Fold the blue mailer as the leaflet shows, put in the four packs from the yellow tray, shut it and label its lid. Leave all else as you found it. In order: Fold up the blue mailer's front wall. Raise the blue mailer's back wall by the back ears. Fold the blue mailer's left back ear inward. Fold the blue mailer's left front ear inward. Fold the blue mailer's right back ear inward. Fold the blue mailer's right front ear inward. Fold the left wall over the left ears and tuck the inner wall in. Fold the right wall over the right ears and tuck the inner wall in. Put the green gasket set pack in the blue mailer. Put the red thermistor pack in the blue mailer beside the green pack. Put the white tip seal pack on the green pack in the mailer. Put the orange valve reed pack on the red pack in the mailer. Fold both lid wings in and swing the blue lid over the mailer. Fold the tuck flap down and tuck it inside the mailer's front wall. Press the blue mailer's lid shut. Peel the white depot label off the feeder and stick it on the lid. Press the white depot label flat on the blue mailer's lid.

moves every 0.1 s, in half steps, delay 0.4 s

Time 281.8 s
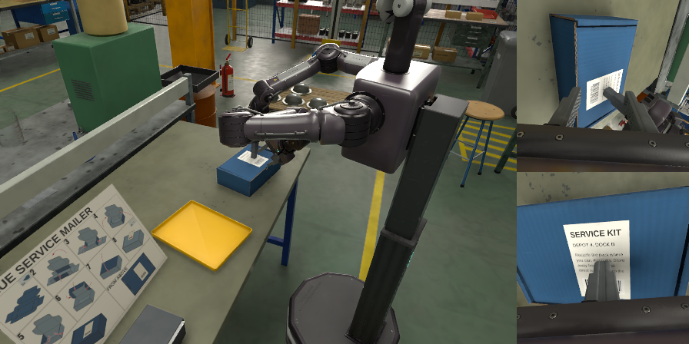C535 R499699560493598480555521581000e571598586 L509681532448569550441428538055e487608455

R531490481
R537496477
R536502479
R524508487
R511512494
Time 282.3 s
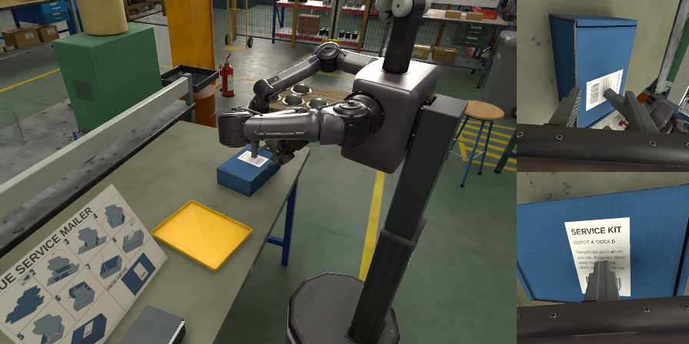C535 R501698559493598480554520581000e573597589 L508681532448569550441428538055e487608455

R503512497
R502508501
hold
hold
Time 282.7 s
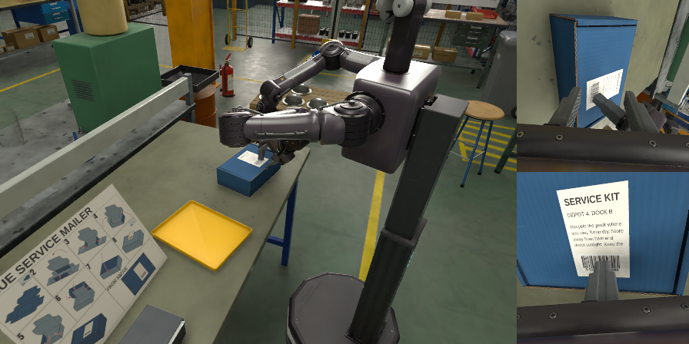C535 R507699555493598480554521581000e575598591 L509681532448569550441428538055e487608455

hold
R504486502e499488497
R507464503500500500510e505476503
R520442509e521462516
